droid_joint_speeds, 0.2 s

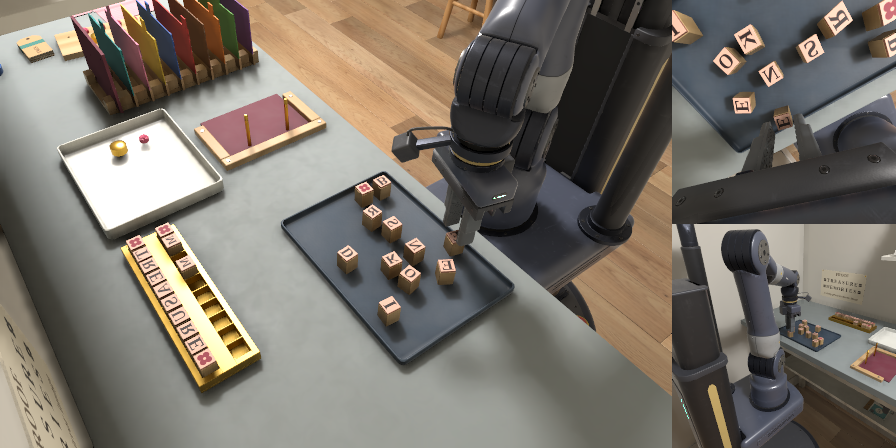R joints -26 -4 111 0 73 42, 289 114 850, 0 0 -100, -26 -96 0, 26. Torso joints 284. Base. Camera 706 423 1390, -39 -55 -74, -82 58 0

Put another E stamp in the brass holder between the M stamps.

[0.00, 0.09, 0.12, 0.00, -0.21, 0.00, 0.76, 0.000, 0.000, 0.000, 0.00]
